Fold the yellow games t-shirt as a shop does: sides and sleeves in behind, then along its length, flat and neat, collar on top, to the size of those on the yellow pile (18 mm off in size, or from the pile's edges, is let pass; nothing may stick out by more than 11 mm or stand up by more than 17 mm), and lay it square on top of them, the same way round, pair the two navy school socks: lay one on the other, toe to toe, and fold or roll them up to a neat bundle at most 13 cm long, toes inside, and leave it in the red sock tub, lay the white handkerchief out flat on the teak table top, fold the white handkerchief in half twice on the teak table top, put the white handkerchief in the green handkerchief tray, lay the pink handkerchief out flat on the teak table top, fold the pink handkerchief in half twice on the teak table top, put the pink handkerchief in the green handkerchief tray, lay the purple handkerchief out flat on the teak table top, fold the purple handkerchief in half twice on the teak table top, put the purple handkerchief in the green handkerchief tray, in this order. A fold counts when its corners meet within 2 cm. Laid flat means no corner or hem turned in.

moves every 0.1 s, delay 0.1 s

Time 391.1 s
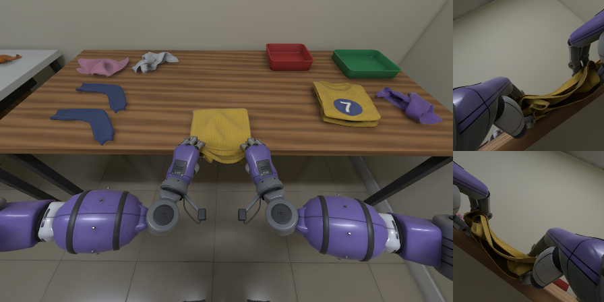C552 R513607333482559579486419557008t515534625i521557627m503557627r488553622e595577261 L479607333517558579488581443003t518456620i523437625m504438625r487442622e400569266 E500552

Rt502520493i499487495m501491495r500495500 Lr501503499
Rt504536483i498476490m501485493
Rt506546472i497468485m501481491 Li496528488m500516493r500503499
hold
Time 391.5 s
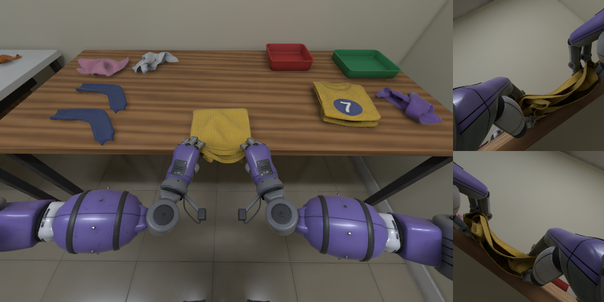C552 R513606333482558579486419557003t516539625i521557627m504557627r488548622e595577261 L478607333516558579488581443003t518456621i523438625m505438626r488443622e400569266 E500552

Rt506544473i497469484m500481490 Lt503469481
Li496528487m500517492r501503500
Rt505544472i497469484m498480490 Lt503468480
hold
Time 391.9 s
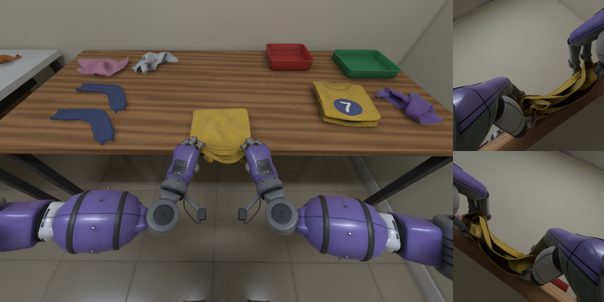C552 R513606333482558579487419557003t517539625i522557627m507557627r488548622e595577261 L479606333517558579488581443003t518456621i522438626m503439626r487445622e400569266 E500552

Ri497468484 Li498529487m503516493
Rt507545472m503480490
hold
Ri497467483 Lr500502499
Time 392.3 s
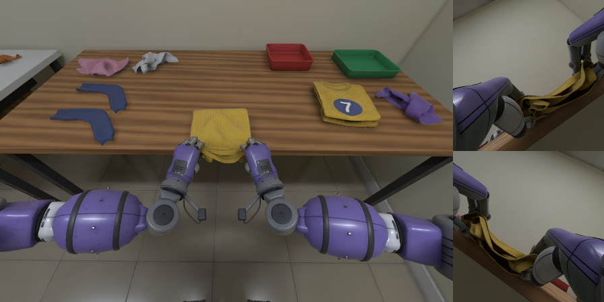C552 R513606333481558579487419556002t516539625i521557627m503556627r488547622e595577261 L479606333517558579488581443003t517456621i521438626m504439626r488446622e400569266 E500552

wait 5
Lt504467480
hold
R500501500498500500500 L500500500498500500500m500517493
R500494501496500499500 L500493501495500501500m500517492
R500487502493500498500 L500486502493500501500i499530486
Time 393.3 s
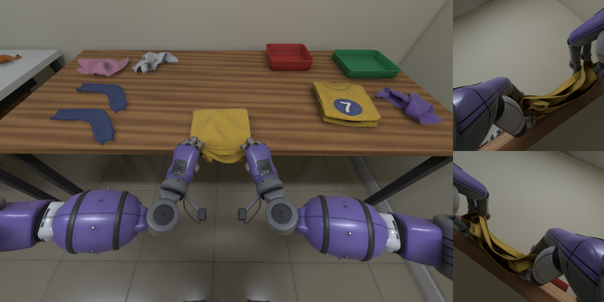C552 R513606333481558579487419557002t516539625i522556627m505556628r488547622e595577261 L479606333517559579488581442002t518456621i521438626m504439626r488446622e399569266 E500552

R500483503493500498500 L500482504493500501500m501517492r500502500
R500480504493500498500 L500480505493500501500
R500479506492500499500 L499478506493500502500e494481508
R500478507492500498500 L500477507492500502500t504467479
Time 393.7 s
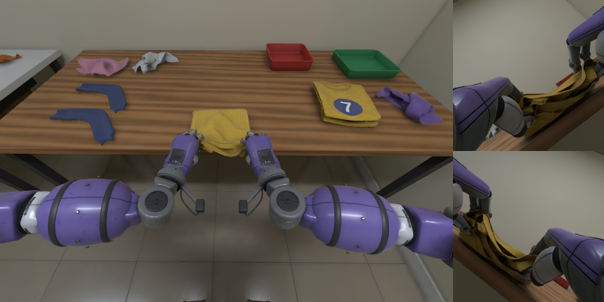C552 R513599334483566573485425564002t516539625i522555627m505556628r488547622e597573263 L478600334515567573486574435001t517456621i520438626m503441626r488448622e397564267 E500552

R500477508492500498500e503481515 L500477508492500502500
R500476510491499498500e502478517 L500476509491501502500
R500475512490499498500e501477517 L499475512491501502500
R500475515490499497500e499477518 L500474515490501502500
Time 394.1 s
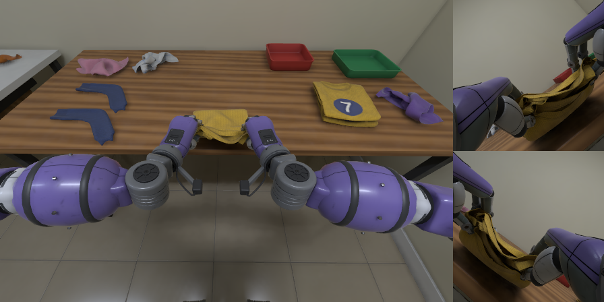C552 R513590337485575564483434573002t516539625i522555627m505556628r488547622e599565269 L478590337514576564484566426001t517456621i520438626m503441626r488449622e395555271 E500552

R500474518490499497500e497475519 L500473519490501502500
R500473521490500498500m500480489e495474519 L500474521489501502500
R500473523489500498500 L500474523489501502500
R499475525489499497500 L501475525489501503500
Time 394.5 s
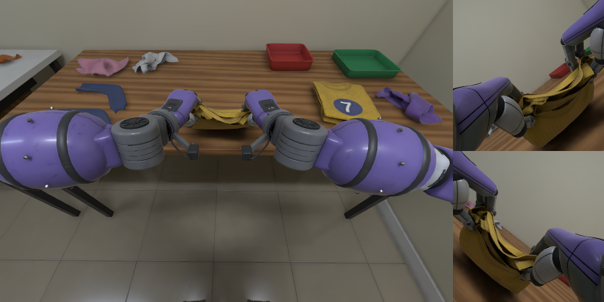C552 R513580344487584553480446582002t516539625i522555627m505556628r488547622e598555276 L478580344512584552481554418001t517456621i520438626m503441626r488449622e395544276 E500552

R499478526489499497500t506546472 L500477526489501503500
R500479528489499498500 L500480528489500502500
R500482531490499498500 L500482531490500502500
R499483532490499497500e483477518 L500483532490501503500e518478515
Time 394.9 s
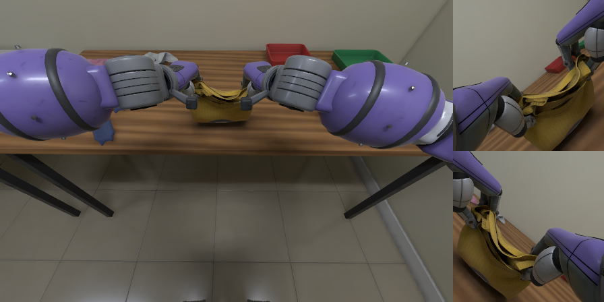C552 R513571355490592538477461589002t516539625i522555627m504556628r488547622e593545284 L478571355509592538478539411001t517456621i520438626m503441626r488449622e400534282 E500552

R499485532490499497500e480478517 L500484532490501503500e519478516
R500484527491500498500e480481515 L500485527491500502500e520482514
R500483522492500498500e482482512 L501483522492500502500
R500483515493499498500 L500482515493501502500t504466479
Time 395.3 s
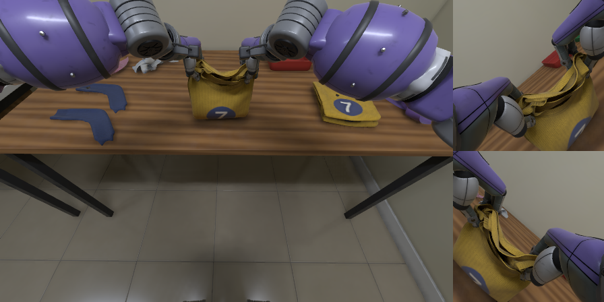C552 R513564368493597524475475594002t516538625i522555627m504555628r488547622e585536291 L478564368506597524476525406001t517456621i520438626m503441626r488449622e408525288 E500552

R500480511495499498500 L500480511495501501500
R500479508496499499500 L500480508496501501500
R499480506497500499500 L500480507497500501500
R500480506497500499500 L500479506497500501500
